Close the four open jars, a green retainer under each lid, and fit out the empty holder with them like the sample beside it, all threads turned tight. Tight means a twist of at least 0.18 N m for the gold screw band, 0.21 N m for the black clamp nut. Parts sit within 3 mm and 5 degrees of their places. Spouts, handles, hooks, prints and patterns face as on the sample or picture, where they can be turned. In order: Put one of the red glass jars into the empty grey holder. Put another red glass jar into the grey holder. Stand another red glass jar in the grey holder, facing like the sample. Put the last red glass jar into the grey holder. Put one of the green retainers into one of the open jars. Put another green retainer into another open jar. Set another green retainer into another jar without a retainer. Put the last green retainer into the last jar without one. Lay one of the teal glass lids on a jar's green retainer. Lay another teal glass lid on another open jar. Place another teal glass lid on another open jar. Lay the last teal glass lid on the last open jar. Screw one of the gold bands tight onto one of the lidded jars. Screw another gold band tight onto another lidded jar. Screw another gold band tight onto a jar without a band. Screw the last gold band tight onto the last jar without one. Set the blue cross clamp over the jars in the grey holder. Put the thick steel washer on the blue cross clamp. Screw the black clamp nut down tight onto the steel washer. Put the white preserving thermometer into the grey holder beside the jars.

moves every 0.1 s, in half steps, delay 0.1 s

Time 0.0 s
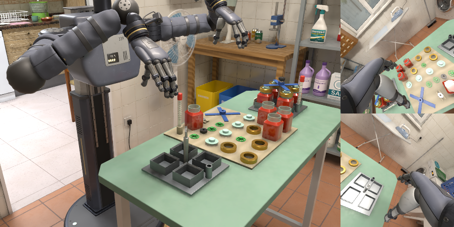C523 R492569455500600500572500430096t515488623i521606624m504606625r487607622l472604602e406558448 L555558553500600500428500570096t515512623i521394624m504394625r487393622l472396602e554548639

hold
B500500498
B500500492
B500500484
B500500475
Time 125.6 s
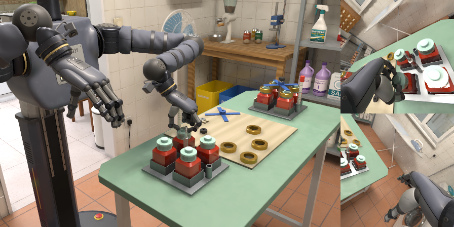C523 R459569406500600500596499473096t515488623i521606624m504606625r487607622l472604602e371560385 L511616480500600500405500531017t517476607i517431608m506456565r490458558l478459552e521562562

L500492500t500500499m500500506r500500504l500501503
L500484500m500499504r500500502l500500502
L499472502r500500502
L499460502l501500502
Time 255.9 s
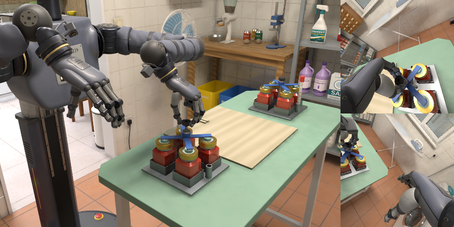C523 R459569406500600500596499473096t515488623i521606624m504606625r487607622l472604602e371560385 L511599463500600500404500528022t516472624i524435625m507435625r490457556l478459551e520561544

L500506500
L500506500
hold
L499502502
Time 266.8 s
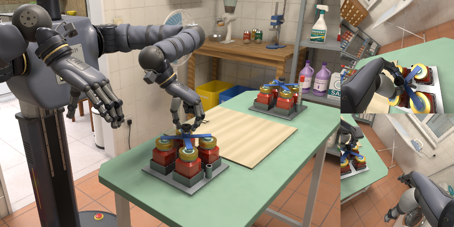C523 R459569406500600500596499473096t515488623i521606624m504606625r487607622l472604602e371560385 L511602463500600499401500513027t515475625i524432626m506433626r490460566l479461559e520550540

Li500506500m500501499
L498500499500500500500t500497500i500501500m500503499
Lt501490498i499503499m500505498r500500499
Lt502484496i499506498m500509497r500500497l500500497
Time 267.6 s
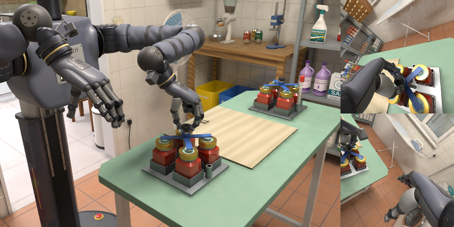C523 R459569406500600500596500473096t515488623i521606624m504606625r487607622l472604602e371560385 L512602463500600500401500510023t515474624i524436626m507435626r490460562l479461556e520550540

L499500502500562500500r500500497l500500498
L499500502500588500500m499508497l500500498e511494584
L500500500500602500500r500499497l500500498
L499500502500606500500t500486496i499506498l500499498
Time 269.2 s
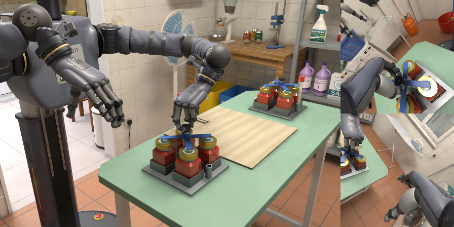C523 R459569406500600500596499473096t515488623i521606624m504606625r487607622l472604602e371560385 L511602463499600499586501551022t517473624i524436625m506436626r490457556l478458551e521562549

L502500501501534498500t500502500i500498500m500498500
Lt499504500i500498500m500497500
Lt499504500i500497500m500496500
L499500502502496499500t499504500i500495500m500493499r500502504l500502504
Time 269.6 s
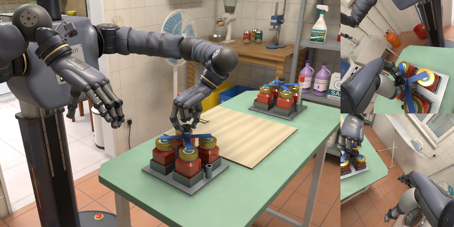C523 R459569406500600500596499473096t515488623i521606624m504606625r487607622l472604602e371560385 L512602463499600499597501524027t517476624i524433625m506434626r490457556l478458551e520561541

L500500500502478499500t499502500r500501503l500501503
L500500500500454500500i499497500m500497500r500502507l501502506
L499500502500426500500r500501504l500500503e510496574
L501500502500406500500r500500504l500500503
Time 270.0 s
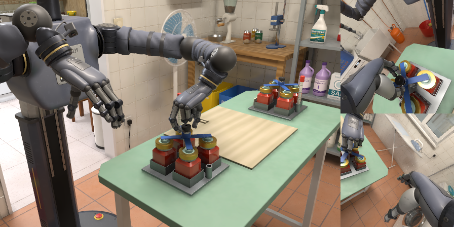C523 R459569406500600500596499473096t515488623i521606624m504606625r487607622l472604602e371560385 L512602463500600500591500540036t516479624i524428626m506427625r490458560l478460555e521561546

L499498502498402499500r500500502l500500502
L498498499498404499500r500500502
L498498499498410499500r500500502e499472554
L498500499499416502500r500500502l501500501
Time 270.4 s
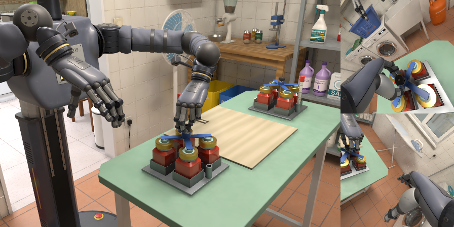C523 R459569406500600500596500473096t515488623i521606624m504606625r487607622l472604602e371560385 L512602463501600500543499590036t516479624i523428625m506428626r490459564l478460558e522558562

L498500499499416502500r500501501
Re498500499 L498500499500416500500r500501501e501492498
L500500500500414500500l500501501
L500500500500408500500
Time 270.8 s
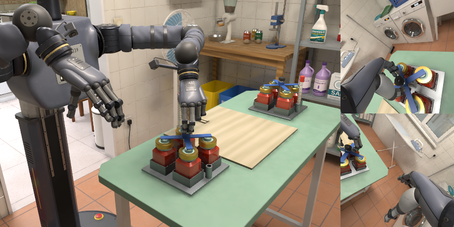C523 R459569406500600500596499473096t515488623i521606624m504606625r487607622l472604602e371560385 L511602463500600500482500598036t516479624i523428625m506428626r490460566l479460559e522554566

L501498498500400500500
L501498498500394500500e499494416
L501500498500392500500i500501500m500502500
L501500498501406498500t499495500i500505500m500506500
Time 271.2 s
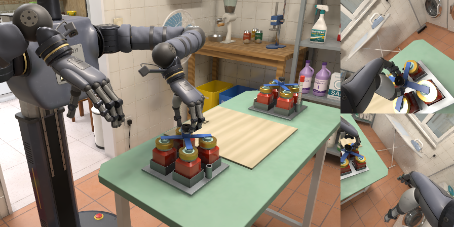C523 R459569406500600500596499473096t515488623i521606624m504606625r487607622l472604602e371560385 L511602463499600500421500561036t516479624i523428625m506428626r490460566l479461560e522554554

L498500499502428499500e490494426
L499500502502454501500i500505500m500506500e490482456
Lt500496500i500505500m500506500
L499500502t500501500i500505500m500501499
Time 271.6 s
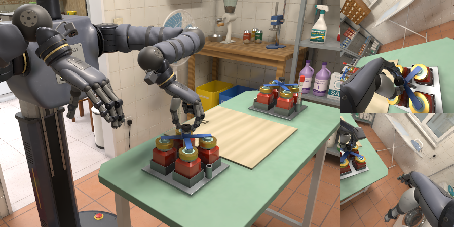C523 R459569406500600500596500473096t515488623i521606624m504606625r487607622l472604602e371560385 L511602463500600499400500509026t515475624i523433626m506434626r490460566l479461560e520552539

Li500503500
Lt501493499i500503499m500505498r500500499l500499499
L498500499500514500500t501488497i499505498m499508498r500500497l501500497
L498500499500536500500t501492499i499504499m500506499
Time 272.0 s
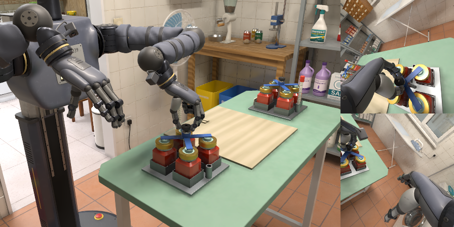C523 R459569406500600500596500473096t515488623i521606624m504606625r487607622l472604602e371560385 L512602463500600500400500509025t515475624i524435626m507434625r490460566l479461560e520552539

L500500500500564500500t501491498i499504499m500506498r500500497l501499497
L499500502500590500500t500490498i499505499m500507498r500500497l501500497e511498584
L499500502500602500500t500488497r500500497l501500498
L499500502500604500500i499506498m500507497r500500497l500500498
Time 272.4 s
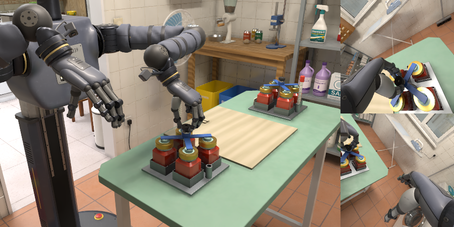C523 R459569406500600500596499473096t515488623i521606624m504606625r487607622l472604602e371560385 L511602463500600500420500560023t516474624i523436626m506436626r490460562l479461555e522552556

Re500498500 L499500502500598500500t499485496i499507498m500508497r500500497l500500498e499494568
L500500500498588501500t499484495i499508497m500509496l500500498
L502500501498582501500r500499498l500499498
L502500501499580502500
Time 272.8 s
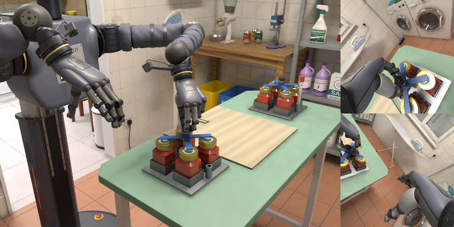C523 R459569406500600500596499473096t515488623i521606624m504606625r487607622l472604602e370560385 L511602463500600500470500596022t516473624i523436625m506436625r491460559l479461553e522551565

L502500501500578500500r499499498l500499499
L502500501500580500500e501534482
L502500501500588500500e501548461
L502500501500596500500r500498499l500499499
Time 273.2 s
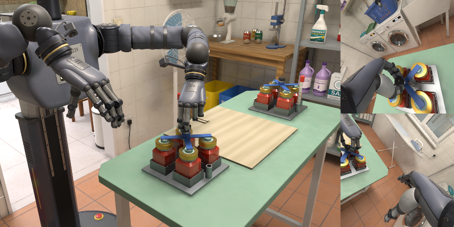C523 R459569406500600500596499473096t515488623i521606624m504606625r487607622l472604602e370560385 L511602463500600500529500596022t516473624i524436625m506436625r490459557l479459552e522556565

L502500501500602500500
L502500499502606501500t498488497i499506498m500507497r500499500
L502500499502590501500t499496499i500503499m500503499r500501500
L502500501502566501500t500501500i500499500m500499500l500501501
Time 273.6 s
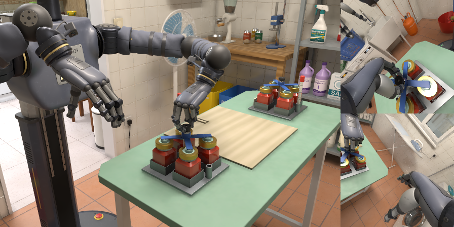C523 R459569406500600499596499473096t515488623i521606624m504606625r487607622l472604602e371560385 L511602463500600499586500551022t516473624i524435625m506436625r490458556l478458551e521562549

L502498501502536499500t499502500i500498500m500498500r500501500
L500498500502514499500t499503500i499497500m500497500
L499500502t499504500i500497500m500496500
L499500502500498500500i500496500m500494500r500501504l501501503
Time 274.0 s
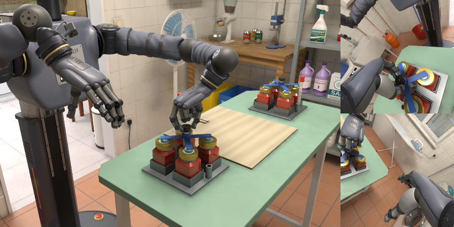C523 R459569406500600500596499473096t515488623i521606624m504606625r487607622l472604602e371560385 L512602463500600500598500522027t516475624i524432625m506433625r490459557l478459552e519562540

L499500502500480500500e505498520
L500502500500456500500t499501500r500500507
L501502502500428500500r500500505l500501505e511498570
L499500502500406500500r500499503
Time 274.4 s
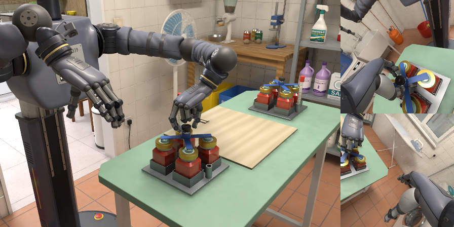C523 R459569406500600500596499473096t515488623i521606624m504606625r487607622l472604602e370560385 L512603463500600500590500543035t516478624i524428625m506428625r490460562l479460555e521562549

L499498502500400500500r500500502
L498498501500402500500r500500502
L498498499498408499500l501500501e500474558
L498498499498414499500
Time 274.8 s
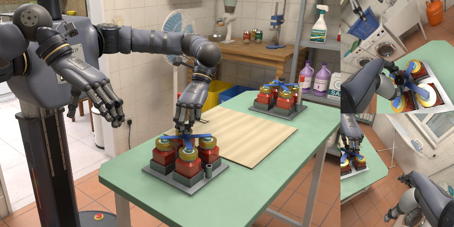C523 R459569406500600500596500473096t515488623i521606624m504606625r487607622l472604602e370560385 L512603463500600501546499589035t515478624i524428625m506428625r490460565l478461559e522560561

L498498499499416502500
Re500498500 L498500499499416502500e499492502
L500500500500414500500
L500498500500408500500
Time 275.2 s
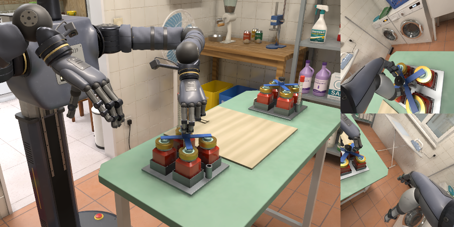C523 R459569406500600500596500473096t515488623i521606624m504606625r487607622l472604602e370560385 L511603463500600500476500597035t515478624i524428625m506428625r490460566l479461560e522556565

L501498498500400500500
L501500498500394500500
L501500498500390500500e493496400
L501500498502402499500t500496500i500505500m500505500
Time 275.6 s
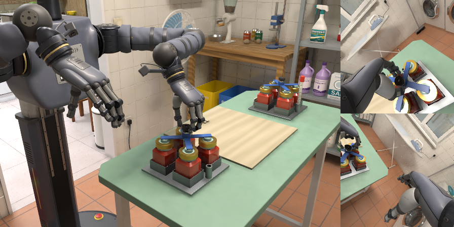C523 R459569406500600500596499473096t515488623i521606624m504606625r487607622l472604602e370560385 L511602463499600499422500563035t515478624i524428625m506428625r490460566l479461560e522556555

L500500500502424499500e489494428
L499500502502452501500i500505500m500505500
Lt500497500i500505500m500505500e496490478
L499500502502496501500t500502500i500505500m500505500
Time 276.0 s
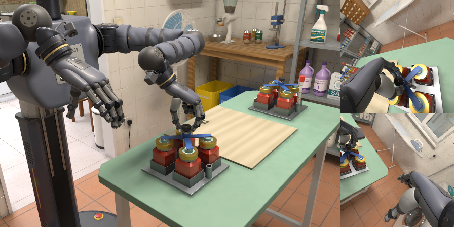C523 R459569406500600500596499473096t515488623i521606624m504606625r487607622l472604602e370560385 L511602463500600499401500511027t515475624i524433625m506432625r490460566l479461560e520555540

Li500502500m500503500
Lt500494499i499502499m500502499r500500499l500499499
L498500499500512500500t501487497i499505498m500505497r500500497l500500498
L498500501500534500500t501482496i499507498m499508497l501500497
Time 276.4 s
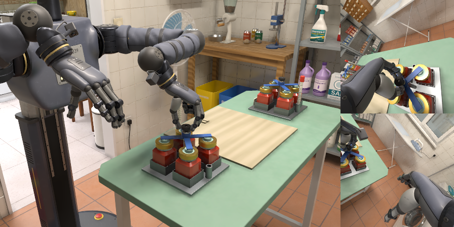C523 R459569406500600500596500473096t515488623i521606624m504606625r487607622l472604602e371560385 L512602463500600500400500509025t515476624i524436625m506435626r490460566l479461559e520554539

L499500502500560500500t501485497i499508498m499508497r500500497l501500497
L500500500500588500500i499509498m500509497r500500497e512496582
L502500501500602500500t501485496r500500497l500500498
L501500502500604500500m500508497r500500497l500500498
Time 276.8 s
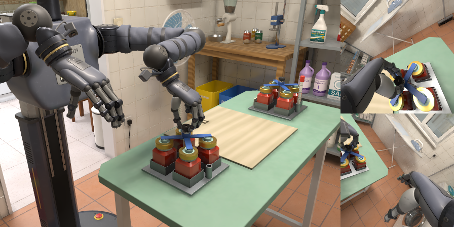C523 R459569406500600500596499473096t515488623i521606624m504606625r487607622l472604602e370560385 L511602463500600501419500558022t516473624i524437625m506436625r490460562l479461556e522554555

Re502500501 L499502502500600500500i498507498r500500497l500500498e498494572
L500500500498592501500
L502500501498586501500t499485496i498508497r500499498l500499498
L502500501499582502500
